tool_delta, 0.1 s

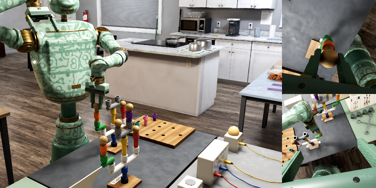R -461 141 1498, 47 78 -41, -65 0 -76, 110. L -219 508 1426, -6 100 0, -92 -6 39, 32. Base. Camera 781, 0 30 95, 100 -1 0

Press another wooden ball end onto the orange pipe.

R500500500 L500500501500500500468 B500500500
